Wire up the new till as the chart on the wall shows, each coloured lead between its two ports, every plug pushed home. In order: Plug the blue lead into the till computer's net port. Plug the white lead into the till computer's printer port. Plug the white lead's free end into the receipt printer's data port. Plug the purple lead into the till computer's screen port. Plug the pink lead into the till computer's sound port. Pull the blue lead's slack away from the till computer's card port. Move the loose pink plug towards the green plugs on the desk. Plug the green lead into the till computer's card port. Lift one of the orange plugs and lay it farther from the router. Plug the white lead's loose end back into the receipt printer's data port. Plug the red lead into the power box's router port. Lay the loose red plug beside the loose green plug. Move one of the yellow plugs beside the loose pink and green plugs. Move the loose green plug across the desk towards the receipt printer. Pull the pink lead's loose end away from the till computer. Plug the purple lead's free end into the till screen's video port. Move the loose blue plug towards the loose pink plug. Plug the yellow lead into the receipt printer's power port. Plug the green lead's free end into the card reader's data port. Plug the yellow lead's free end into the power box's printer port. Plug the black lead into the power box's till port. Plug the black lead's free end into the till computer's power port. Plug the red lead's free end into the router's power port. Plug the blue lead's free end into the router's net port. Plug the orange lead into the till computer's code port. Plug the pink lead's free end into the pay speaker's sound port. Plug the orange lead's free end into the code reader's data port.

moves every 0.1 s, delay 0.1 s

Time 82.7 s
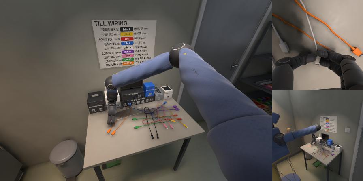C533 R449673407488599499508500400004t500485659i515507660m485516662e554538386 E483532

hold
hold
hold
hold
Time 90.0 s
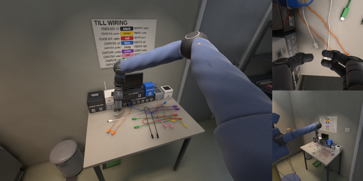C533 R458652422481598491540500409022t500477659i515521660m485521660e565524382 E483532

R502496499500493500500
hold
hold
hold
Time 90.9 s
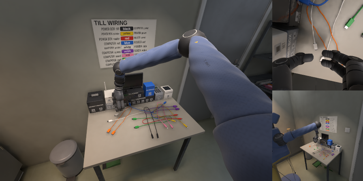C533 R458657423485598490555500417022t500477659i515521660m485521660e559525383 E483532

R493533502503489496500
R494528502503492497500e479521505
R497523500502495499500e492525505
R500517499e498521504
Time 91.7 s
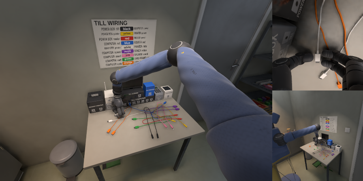C533 R458674425490599492566500425022t500477659i515521660m485521660e552536385 E483532

R501499501
hold
Rt500504500i500496501m500496500
Rt500505500m500495500
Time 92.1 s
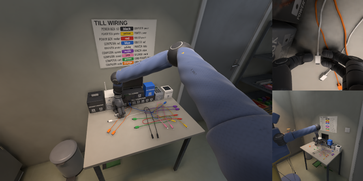C533 R458674425490599492566500425020t500478659i515520660m485521660e552536385 E483532

Rt500505500i500495500m500495500
Rt500504500i500495500m500495500
Rt500499500i500495500m500499500
Ri500495500
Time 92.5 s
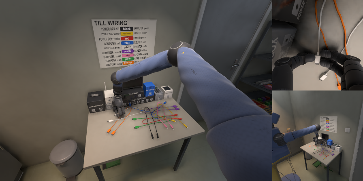C533 R458674425490599492566500425011t500482659i515514660m485516661e552536385 E483532

Ri500495500
Ri500495500
Rt500501500i500500499
Rt500503499i500500499m500498499
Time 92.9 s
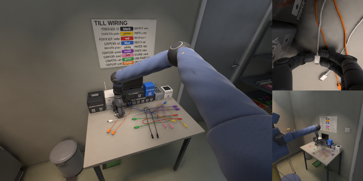C533 R458674425490599492566500425010t500480659i515510660m485516660e552536386 E483532

Rt500504498i500499499m500497499
hold
Ri500497499m500497499
Rt500503499i500498499
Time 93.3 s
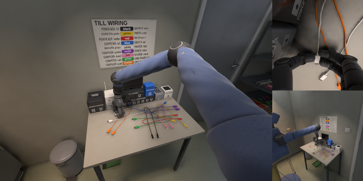C533 R458674425490599492566500425009t500482658i515510660m485516660e552536385 E483532

hold
Rm500497499
Rt500501499i500501499m500499499
Rt500498500i500507500m500503500
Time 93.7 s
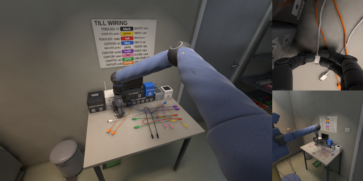C533 R458674425490599492566500425009t500482658i515510660m485516660e552536385 E483532

Rt500495500i500511500m500506500
Rm500506500
Rm500504500
hold
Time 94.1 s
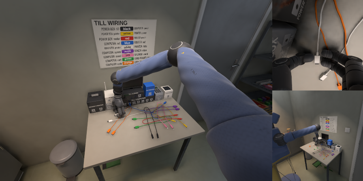C533 R458674425490599492566500425021t500477658i515521660m485521660e552536385 E483532

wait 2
R501499500
R503499501t500505500i500496500m500496500
Rt500506500m500495500
Ri500496500m500495500
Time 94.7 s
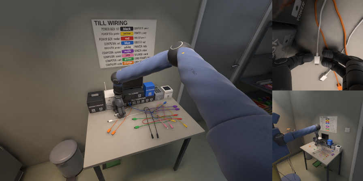C533 R459674426490599492566500425018t500479659i515520660m485520660e553536385 E483532

Rt500504500i500495500m500495500
Rt500498500m500499500
Ri500495500
Ri500495501m500501500
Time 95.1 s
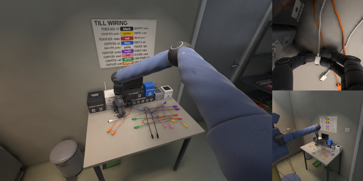C533 R459674426490599492566500425012t500481659i515515660m485517660e553536386 E483532

Ri500495500
Ri500495500
Ri500495500
Ri500495500
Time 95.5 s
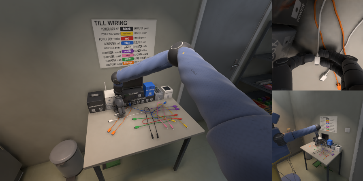C533 R459674426490599492566500425011t500480659i515510660m485518660e553536386 E483532

Rt500502500i500500499m500499500
Rt500504499i500499499m500497499
Rt500505498i500499498m500496498
hold
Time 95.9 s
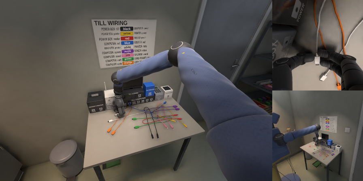C533 R459674426490599492566500425009t500481659i515508660m485517660e553536385 E483532

Ri500497499
Rm500497499
hold
hold
R500496497
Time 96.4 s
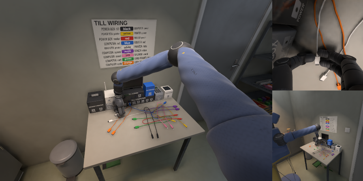C533 R459674426490599492566500425008t500481658i515508660m485516660e553536385 E483532

R502492494t500504499
R506485492500502500500
R510479490500506500500t500504498i500496498m500497499
R518475493499513499500t500505498m500496499
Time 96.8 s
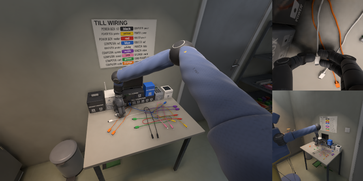C533 R461670424490599492564500423008t500482659i515509661m485516660e558533385 E483532

R524475496498520499500
R529480501497529499500t500506497i500494497m500495498
R531487504496537499500e539506496
R530493507496542500500
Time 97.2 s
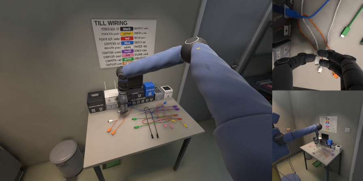C533 R471661423488599494534498406007t500482659i515509661m485515660e573532383 E483532

R529497510496545500500t500508496i500493496m500494497
R528499512496546501500
R527499514496546501500e536517494
R527498513497545502500t500509495i500491495m500493496e533516493
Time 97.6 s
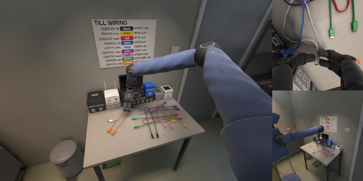C533 R484660428483599497470492405007t500482659i515509661m485515660e589538380 E483532

R527498511498546502500e537518491
R527500508498543503500e535516490
R525501508499540503500t500510494i500490494m500492496
R519504511500533502500
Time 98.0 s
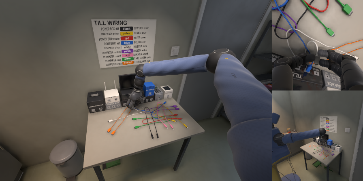C533 R495660433480598506419486443007t500482659i515509661m485515660e604544376 E483532

R511508514500524501500t500511494m500491496
R502510516500513501500
R497511515500506501500t500512493i500489493m500490495
R496508511
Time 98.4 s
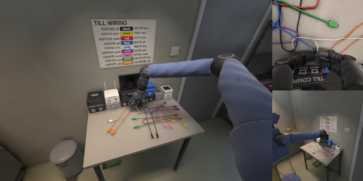C533 R499664439480597511406484470007t500483659i515509661m485515660e604549376 E483532

R497504506t500513493i500488493m500489495
R499500502
Rt500514492i500487493m500489494
Rt500515491i500486492m500488493
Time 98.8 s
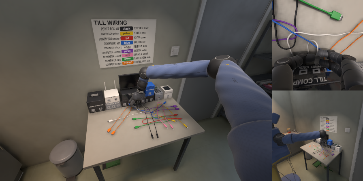C533 R498666442480597511406484471007t500483659i515509661m485515661e603550377 E483532

hold
hold
R499498501501500500500
R498498503
R496498507502500500500
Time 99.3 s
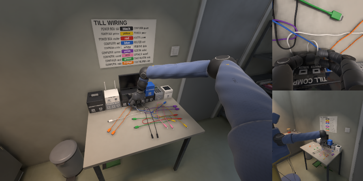C533 R498666443480597512406484471007t500483659i515509662m485515660e603550377 E483532

R494499510
R495499510502500500500
R496499509e492500503
R497498507
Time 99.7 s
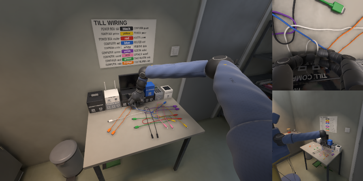C533 R497666447480597514406485470007t500483659i515509662m485515660e600550378 E483532

R497497506
R498498504
hold
R498498501
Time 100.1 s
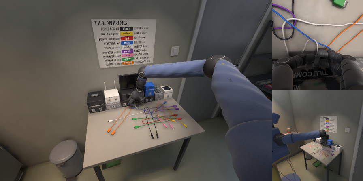C533 R496666449480597514406485470007t500483659i515509662m485515660e599550379 E483532

hold
hold
hold
hold
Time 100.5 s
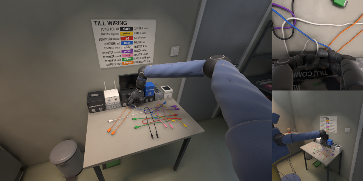C533 R496667449480597514406485470007t500483659i515509662m485515660e598550379 E483532

hold
R498498503
R497498506
R496497508
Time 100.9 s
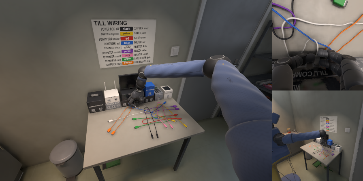C533 R496667450480597514406485470007t500483659i515509662m485515660e598550379 E483532

R496497509
hold
R497498505501501501500
hold
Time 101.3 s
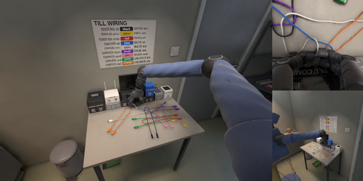C533 R495666452480597514406485470007t500483659i515509662m485515660e597550380 E483532

hold
R498498501500500500500t500516491m500487494
R499498498t500511493i500492493m500492495
R499498497t500502498i500504497m500500498
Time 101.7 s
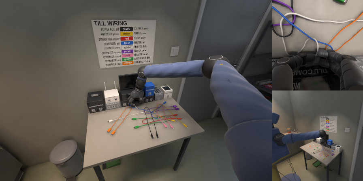C533 R495666452480597514406485471007t500483659i515509662m485515660e597550380 E483532

R499497497t500495499i500512498m500506499
R499495496t500494500i500513499m500507500
R500493495t500493501m500507501
R502489491t500497501i500504501m500503501
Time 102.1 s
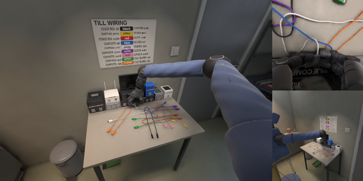C533 R495666450479597515406484471019t500478658i515520660m485520660e599550378 E483532

R503484486500499500500t500499500
R500480478500496499500e508489496
R494479472501491499500t500501500i500499500m500499500e504486497
R480480468501482498500
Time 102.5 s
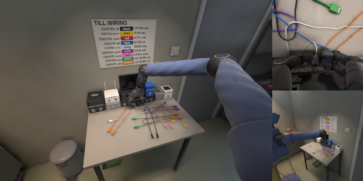C533 R496659444479597514407485467023t500476659i515522660m485522660e602545377 E483532

R469483466501473497500
R457487464502465497500
R453491464503460497500e463487510
R449494463503458497500e459485510
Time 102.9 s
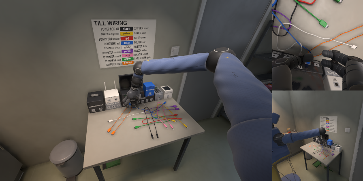C533 R482653430478597509428490431022t500477659i515521660m485521660e593539380 E483532

R450495464504459498500e457487509
R451496463504460499500e457490508
R454495466503463499500e460489506
R462495471503471500500
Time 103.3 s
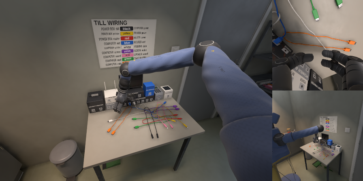C533 R461652415479598501479497402022t500477659i515521660m485521660e575532383 E483532

R469496477502479500500
R480497484501487500500
R489497492500494501500
R496498496500498501500
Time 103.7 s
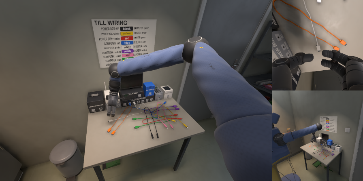C533 R450651407480598498507500400022t500477659i515521660m485521660e567530384 E483532

hold
hold
R499499499
hold
hold
